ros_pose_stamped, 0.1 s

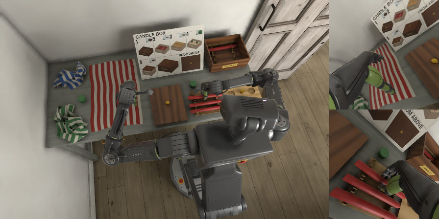R 370 -20 861, -25 0 -97, 97 0 -25, 15, tips 16 31 124, 20 61 125, 4 61 125, -12 60 122, -27 58 109. L 371 393 1042, 0 0 -100, -100 0 0, 96, tips 15 12 123, 21 -106 124, 4 -106 125, -13 -107 122, -28 -104 102. Base. Camera -136 302 2052, 36 -5 -93, -18 -98 -2
right_pose: {position: {x: 0.3701, y: -0.0196, z: 0.8606}, orientation: {x: -0.701, y: -0.702, z: 0.089, w: 0.090}}
right_gripper: {position: 0.0155}
right_thumb: {thumb_x: 0.0157, thumb_y: 0.0305, thumb_z: 0.1242}
right_index: {index_x: 0.0205, index_y: 0.0611, index_z: 0.1251}
right_middle: {middle_x: 0.0040, middle_y: 0.0609, middle_z: 0.1250}
right_ring: {ring_x: -0.0123, ring_y: 0.0595, ring_z: 0.1221}
right_little: {little_x: -0.0274, little_y: 0.0581, little_z: 0.1095}
left_pose: {position: {x: 0.3709, y: 0.3929, z: 1.0422}, orientation: {x: 0.707, y: -0.707, z: 0.000, w: 0.001}}
left_gripper: {position: 0.0960}
left_thumb: {thumb_x: 0.0150, thumb_y: 0.0120, thumb_z: 0.1231}
left_index: {index_x: 0.0211, index_y: -0.1056, index_z: 0.1242}
left_middle: {middle_x: 0.0040, middle_y: -0.1062, middle_z: 0.1253}
left_ring: {ring_x: -0.0126, ring_y: -0.1069, ring_z: 0.1215}
left_little: {little_x: -0.0282, little_y: -0.1044, little_z: 0.1022}
base: {forward: 0.0000, left: 0.0000, turn_left: 0.000}

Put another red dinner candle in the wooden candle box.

right_pose: {position: {x: 0.3728, y: -0.0233, z: 0.8908}, orientation: {x: -0.701, y: -0.702, z: 0.089, w: 0.090}}
right_gripper: {position: 0.0006}
right_thumb: {thumb_x: 0.0170, thumb_y: 0.0476, thumb_z: 0.1187}
right_index: {index_x: 0.0202, index_y: 0.0526, index_z: 0.1223}
right_middle: {middle_x: 0.0042, middle_y: 0.0581, middle_z: 0.1241}
right_ring: {ring_x: -0.0119, ring_y: 0.0564, ring_z: 0.1211}
right_little: {little_x: -0.0274, little_y: 0.0580, little_z: 0.1095}
left_pose: {position: {x: 0.3708, y: 0.3929, z: 1.0423}, orientation: {x: 0.707, y: -0.707, z: 0.000, w: 0.001}}
